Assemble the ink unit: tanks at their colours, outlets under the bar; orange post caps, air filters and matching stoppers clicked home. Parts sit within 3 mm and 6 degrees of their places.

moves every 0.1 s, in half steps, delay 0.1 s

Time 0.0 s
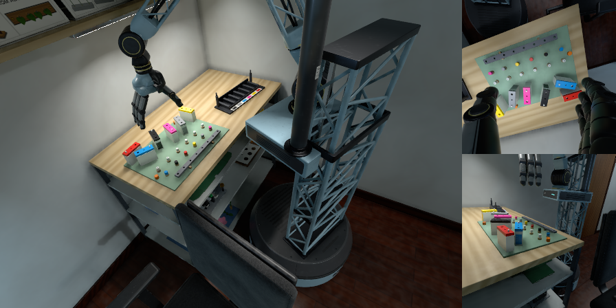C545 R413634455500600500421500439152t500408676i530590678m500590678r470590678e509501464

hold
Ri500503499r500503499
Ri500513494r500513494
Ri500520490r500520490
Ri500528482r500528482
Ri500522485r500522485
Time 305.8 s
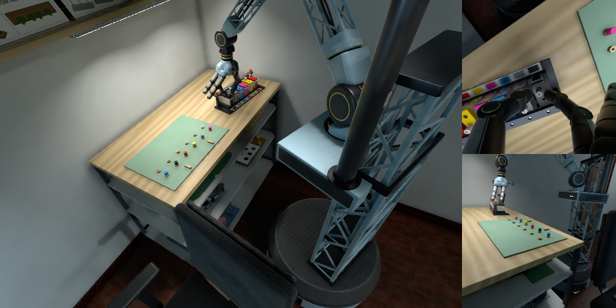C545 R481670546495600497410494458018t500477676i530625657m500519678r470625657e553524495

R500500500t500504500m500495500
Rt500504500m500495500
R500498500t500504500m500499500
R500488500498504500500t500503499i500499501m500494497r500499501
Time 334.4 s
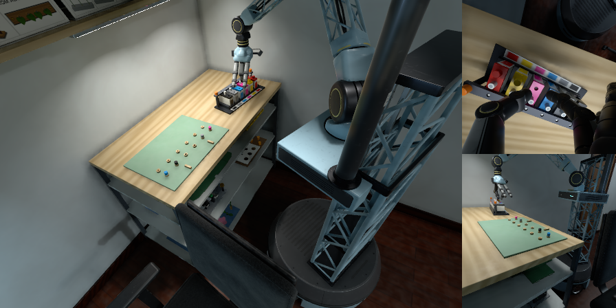C545 R502665567499600493472493404026t500474676i530624658m500524678r470623659e578533511

R436508403
R436508403
R436508401500502500500
R436506403
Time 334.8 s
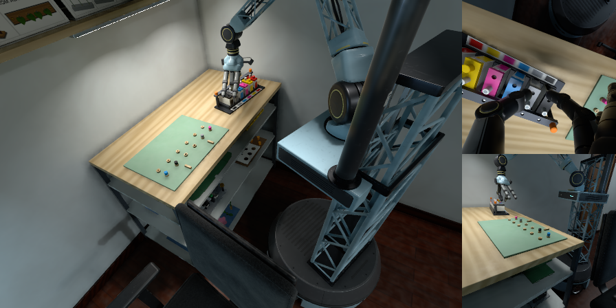C545 R489667547499600493472493404026t500474676i530624657m500524678r470623658e569528505

R436506403
R436508403e457496480
R436508403e455496480
R436506403500502502500
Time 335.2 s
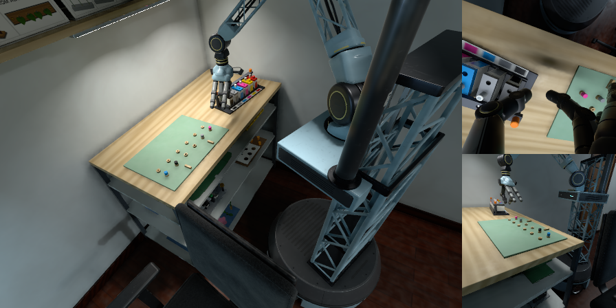C545 R475668526499600494471494405026t500474676i530624657m500524678r470623658e559525499

R434508403
R436512403
R443522412
R457538433
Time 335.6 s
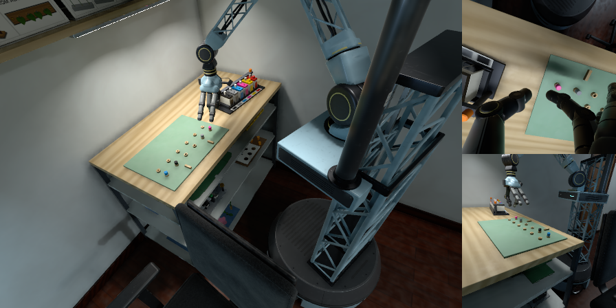C545 R462670506498600494470494405026t500474676i530624657m500524678r470623658e547524493

R470548454
R482544474
R492532486
R499520496
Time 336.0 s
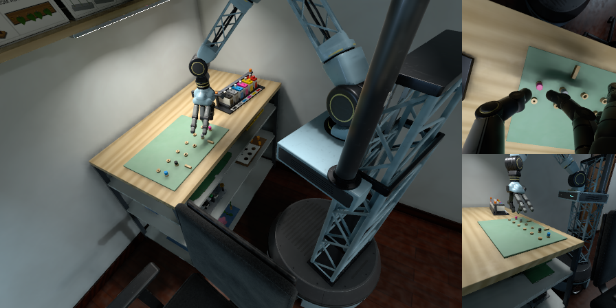C545 R454679495499600494470494405026t500474676i530624657m500524678r470623658e537528492

R500512498
hold
hold
hold
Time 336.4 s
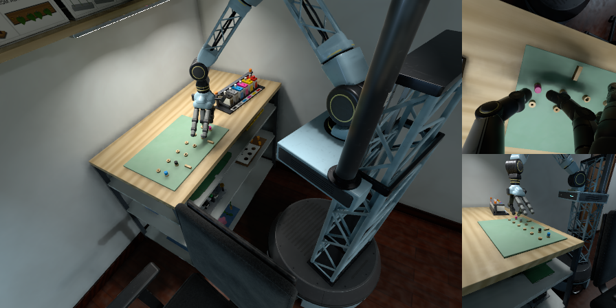C545 R454682494498600494470494405026t500474676i530624657m500524678r470623658e535530492

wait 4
R500510502
R500520502t500501500m500499500
R500524502t500505500m500496500
R500520500500502500500t500508500m500492500
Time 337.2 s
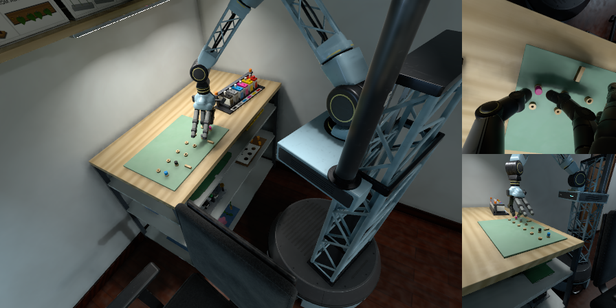C545 R454685495498600494470493405026t500474676i530624657m500524678r470623658e534531493

R502512500m500494500
Rt500503499i500499501m500496499r500501499
R500500500t500500501i500501500m500500501
Rt500501499i500500501m500497499
R500498500t500505499i500496504m500492498r500499501
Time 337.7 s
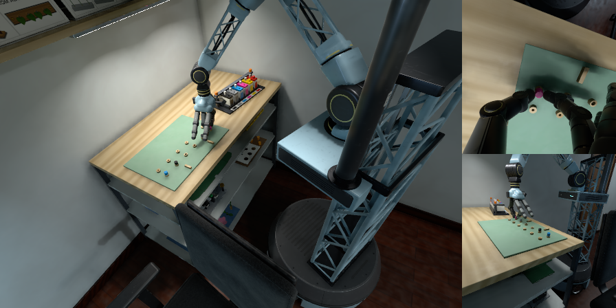C545 R454687495498600494469493405014t500480675i530624657m500518678r470623659e533532493

R500488500t500509497i500492506m500487495r500495504
R502474500i500493506r500491507
R507450507t500508497i500492506r500491507
R513430521i500492506r500492506
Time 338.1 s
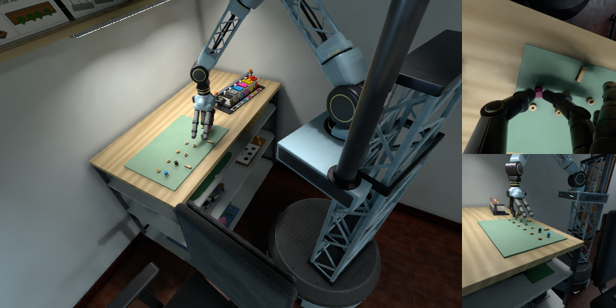C545 R454685495498600494469494405011t500482675i530618662m500516677r470618663e534531493

R528432546i500492506r500492505
R545448569i500492505r500492505
R556470585i500492505m500488496r500493504
R557480591i500493504r500493504
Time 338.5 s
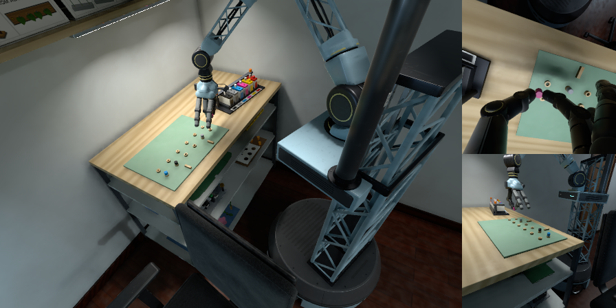C545 R460672503498600494469494405011t500482675i530610669m500516677r470608670e545524492

R559488592i500492504r500494503
R559490592r500494503
R561488592i500494503r500495502
R561488590i500494503r500495502
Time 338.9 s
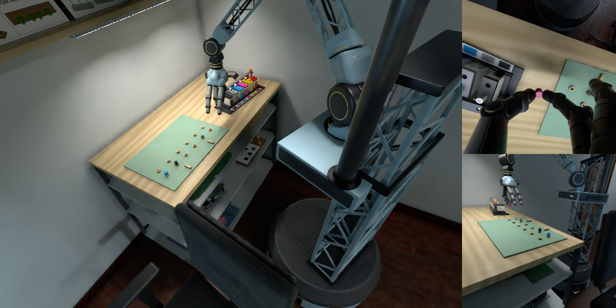C545 R472668523498600493469493405010t500482675i530600674m500516678r470600674e556524498

R559488590
R559488590
R559488592
R559488592e546520527
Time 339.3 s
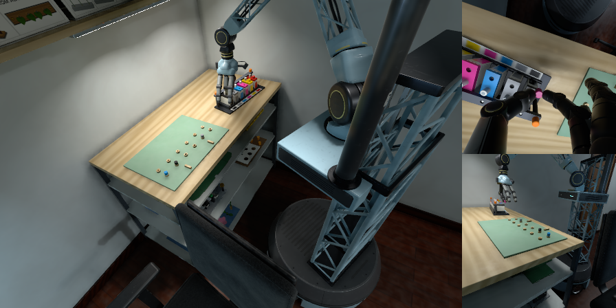C545 R484666542498600493469493405010t500482675i530595676m500516678r470596676e567526503

R559488592
R557490589
R549500576
R538512562
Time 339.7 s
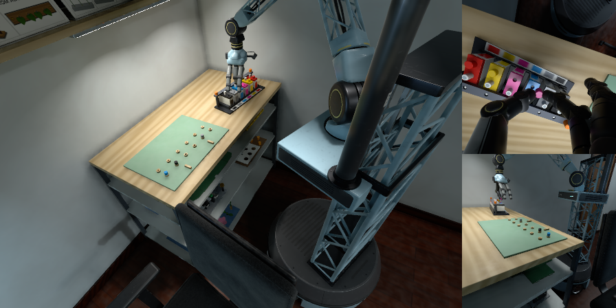C545 R497663561498600493469493405010t500482675i530595677m500516678r470596676e576530508

R525520541
R516522523
R506516511
R503510505
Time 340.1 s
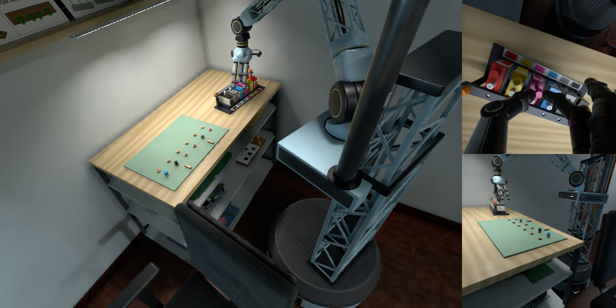C545 R503667570498600493469493405010t500482675i530595677m500516678r470596676e579535512

hold
hold
hold
hold
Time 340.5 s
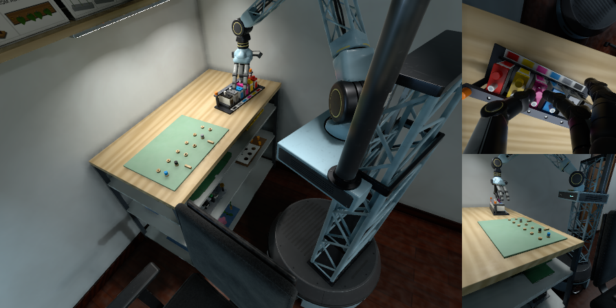C545 R503668571498600494469493405010t500482675i530595677m500516678r470596676e579536513

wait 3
R498502500
R498504498
hold
R500502500
R498504502
